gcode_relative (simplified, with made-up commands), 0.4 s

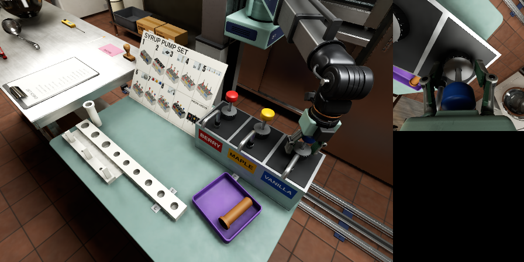R 501 -563 155, 0 0 -100, 79 61 0, 61. Base. Camera 497 -1040 634, -42 52 -75, 76 65 2

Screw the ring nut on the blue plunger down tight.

G91 G1 X0.0 Y0.0 Z0.0 A0.0 B-0.1 C51.4 S60.8
